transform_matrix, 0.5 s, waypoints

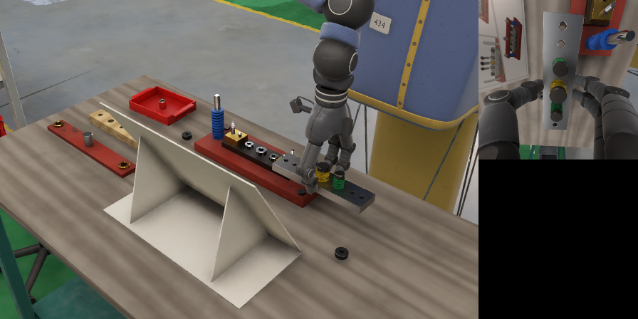R 622 126 980, 0 0 -100, -100 -4 0, 49, tips 0 -37 176, 15 35 178, -15 35 178. Camera 1372 626 1651, -58 -57 -58, -70 72 -1
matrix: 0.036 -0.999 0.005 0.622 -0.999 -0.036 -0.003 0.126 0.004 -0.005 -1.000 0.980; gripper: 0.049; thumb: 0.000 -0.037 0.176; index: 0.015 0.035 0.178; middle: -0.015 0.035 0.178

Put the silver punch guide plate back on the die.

matrix: 0.036 -0.999 0.004 0.588 -0.999 -0.036 -0.011 -0.020 0.011 -0.004 -1.000 1.061; gripper: 0.035; thumb: 0.000 -0.003 0.163; index: 0.015 0.008 0.169; middle: -0.015 0.007 0.169
